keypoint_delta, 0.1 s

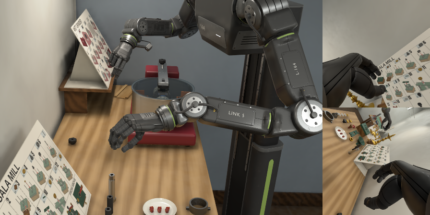R -142 498 1415, -41 90 -14, -4 -17 -99, 44, tips 13 11 104, 20 67 105, 5 68 105, -8 34 56, -18 33 50. L -79 491 875, -54 82 -19, 77 58 27, 22, tips 12 -22 104, 18 -57 106, 3 -57 106, -11 -58 102, -23 -59 92. Base. Camera 795, 2 40 91, 100 -5 0

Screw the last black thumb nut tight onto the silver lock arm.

R499500500501501504500500495t500500500i500500500m500500500r500500499l501500499 L499500500501501500500501500i500500500m500500500l499500500 B499509543
